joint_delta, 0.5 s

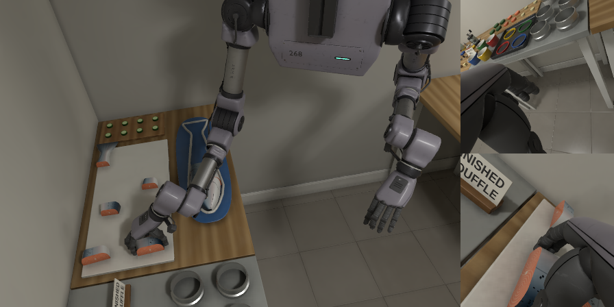R joints 7 8 69 -27 -57 68, 477 -422 31, 0 0 -100, 55 -84 0, 86, tips 15 -4 124, 25 95 125, 5 98 125, -11 40 66, -27 37 59. L joints -45 5 139 19 -60 -26, 219 235 149, 0 0 -100, -90 44 0, 96, tips 15 12 123, 26 -105 124, 5 -106 125, -16 -106 122, -40 -102 103. Torso joints 710. Base. Camera 972 129 1027, -66 -31 -68, -36 93 -8

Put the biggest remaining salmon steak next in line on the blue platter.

R500500501500499500480t501521501i499490501m500491500r500500497l500500498 B500500500
